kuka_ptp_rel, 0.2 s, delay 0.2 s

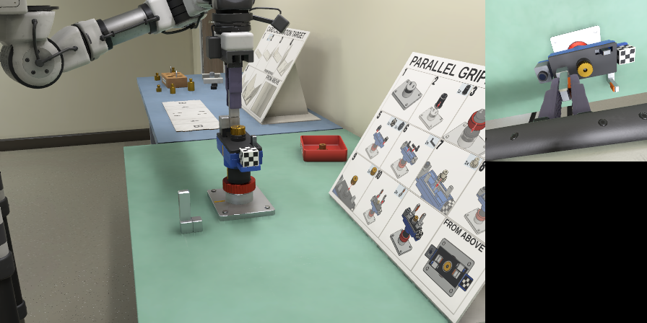R joints -10 105 76 108 71 98 90, 548 -330 188, 0 0 -100, -20 -98 0, 14. Torso joints 567. Base. Camera 178 -1156 367, 40 86 -31, 90 -43 -2

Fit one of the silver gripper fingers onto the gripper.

PTP_REL {A1 0.00, A2 -0.13, A3 0.20, A4 0.05, A5 0.21, A6 -0.15, A7 0.03}
GRIP(0.0)
